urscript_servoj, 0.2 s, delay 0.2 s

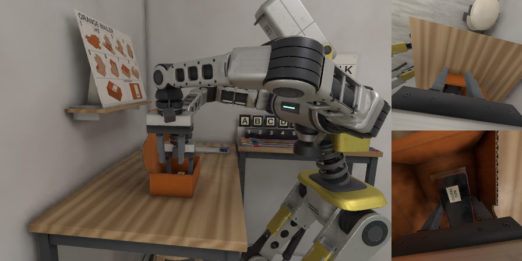R joints 100 24 -112 91 -80 72 -11, 462 -84 32, 0 0 -100, -97 24 0, 66. L joints 112 30 -107 84 -66 84 -55, 494 128 162, -2 -8 -100, 97 -26 0, 40. Torso joints 330. Base. Camera 505 743 349, -12 -98 -18, -99 12 1
servoj([1.7479, 0.4130, -1.9510, 1.5966, -1.4048, 1.2633, -0.1998]) # right
rq_move(103) # right
servoj([1.9572, 0.5232, -1.8681, 1.4589, -1.1561, 1.4668, -0.9638]) # left
rq_move(162) # left
set_torso([0.330])
set_base([0.000, 0.000, 0.0000])

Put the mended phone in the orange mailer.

servoj([1.7305, 0.4125, -1.9588, 1.5884, -1.4182, 1.2494, -0.2041]) # right
rq_move(68) # right
servoj([1.9565, 0.5230, -1.8680, 1.4579, -1.1559, 1.4669, -0.9643]) # left
